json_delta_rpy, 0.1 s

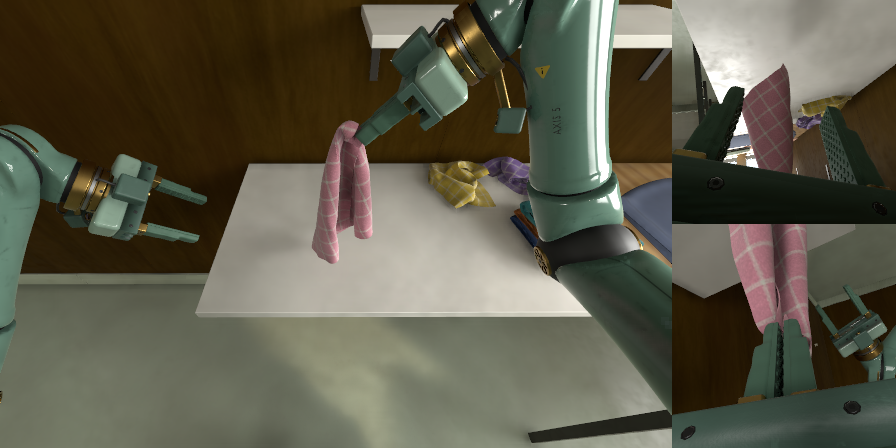R 512 -41 1091, 18 64 -75, -96 27 0, 3. L 500 242 940, 25 -67 -70, 94 0 34, 61. Base. Head 0 48. Camera 189 0 1269, 67 0 -74, 0 -100 0

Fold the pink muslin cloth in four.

{"right": {"grip": 0.00}}
